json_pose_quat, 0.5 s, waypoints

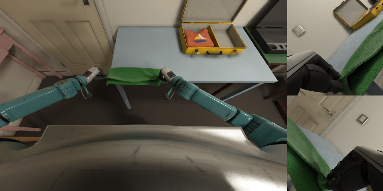R 487 -105 43, 41 19 -89, 81 37 45, 0, tips 15 36 125, 21 50 126, 5 45 124. L 487 262 43, 41 -19 -89, -81 38 -45, 0, tips 16 -40 126, 23 -53 127, 4 -48 126. Base. Head 1 66. Camera 130 1 554, 41 0 -91, 1 -100 0
{"right": {"position": [0.487, -0.105, 0.043], "rotation": [0.125, 0.525, 0.819, 0.195], "gripper": 0.000, "thumb": [0.015, 0.036, 0.125], "index": [0.021, 0.050, 0.126], "middle": [0.005, 0.045, 0.124]}, "left": {"position": [0.487, 0.262, 0.043], "rotation": [0.126, -0.522, 0.821, -0.195], "gripper": 0.000, "thumb": [0.016, -0.040, 0.126], "index": [0.023, -0.053, 0.127], "middle": [0.004, -0.048, 0.126]}, "base": [0.000, 0.000, 0.000], "head": [0.009, 1.153]}

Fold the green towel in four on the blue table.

{"right": {"position": [0.473, -0.102, 0.035], "rotation": [0.133, 0.523, 0.815, 0.209], "thumb": [0.017, 0.054, 0.119], "index": [0.020, 0.038, 0.121], "middle": [0.005, 0.044, 0.123]}, "left": {"position": [0.474, 0.264, 0.035], "rotation": [0.132, -0.520, 0.818, -0.209], "thumb": [0.016, -0.060, 0.119], "index": [0.020, -0.040, 0.121], "middle": [0.005, -0.043, 0.123]}}
